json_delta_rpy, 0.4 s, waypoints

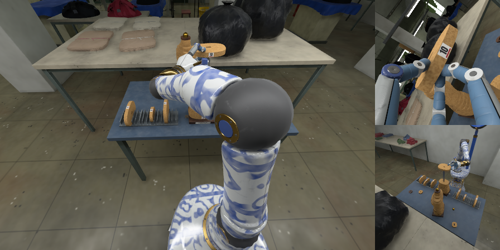R 597 9 397, 73 -68 6, 2 -7 -100, 10, tips 0 -20 147, 5 8 143, -6 8 143. Base. Head -7 49. Camera 18 142 644, 66 -8 -75, -12 -99 0

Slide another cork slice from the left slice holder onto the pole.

{"arm": {"position": {"x": -0.9, "y": -1.0, "z": -28.7}, "rotation": {"roll": 1.2, "pitch": -1.4, "yaw": -2.4}, "grip": 0.00, "thumb": {"thumb_x": 0.0, "thumb_y": 20.3, "thumb_z": -10.8}, "index": {"index_x": -14.2, "index_y": -12.9, "index_z": -11.7}, "middle": {"middle_x": 13.3, "middle_y": -12.9, "middle_z": -11.6}}, "head": {"pan": 0.1, "tilt": 0.0}}
